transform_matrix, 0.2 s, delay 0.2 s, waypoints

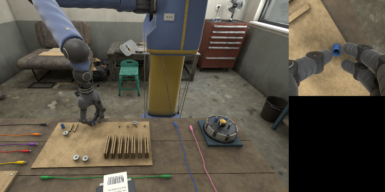R 681 -453 40, 1 0 -100, -85 53 -1, 15, tips 0 -19 177, 15 19 178, -15 19 178. Base. Camera 1228 -190 579, -82 -1 -57, -2 100 1
matrix: -0.530 -0.848 0.007 0.681 -0.848 0.530 -0.004 -0.453 0.000 -0.008 -1.000 0.040; gripper: 0.015; thumb: 0.000 -0.019 0.177; index: 0.015 0.019 0.178; middle: -0.015 0.019 0.178
base: 0.000 0.000 0.000

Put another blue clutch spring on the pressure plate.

matrix: -0.523 -0.853 0.008 0.681 -0.853 0.523 -0.004 -0.452 0.000 -0.009 -1.000 0.039; gripper: 0.007; thumb: 0.000 -0.013 0.177; index: 0.015 0.014 0.178; middle: -0.015 0.015 0.178
base: 0.000 0.000 0.001
